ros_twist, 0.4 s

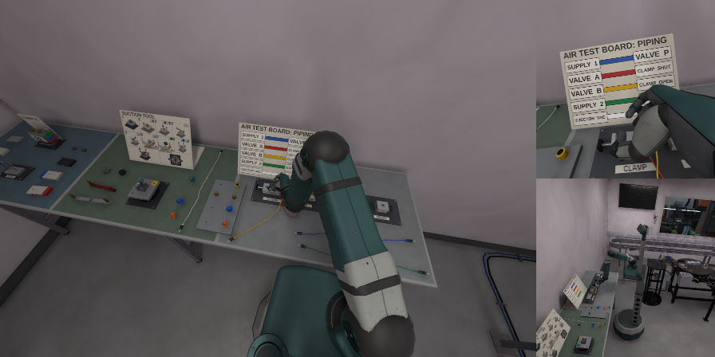R 524 345 1020, 15 74 -66, 97 -22 -3, 15, tips 17 25 106, 17 68 108, 7 43 74. Base. Head 18 55. Camera 7 196 1817, 55 18 -82, 31 -95 0

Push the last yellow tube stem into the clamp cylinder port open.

twist: {linear: {x: 0.000, y: -0.001, z: -0.001}, angular: {x: 0.00, y: 0.00, z: 0.00}}
gripper: {position: 0.015}
thumb: {thumb_x: 0.000, thumb_y: 0.000, thumb_z: 0.000}
index: {index_x: 0.000, index_y: 0.000, index_z: 0.000}
middle: {middle_x: 0.000, middle_y: 0.000, middle_z: 0.000}
cmd_vel: {linear: {x: 0.000, y: 0.000}, angular: {z: 0.363}}
head: {pan: 0.00, tilt: 0.00}
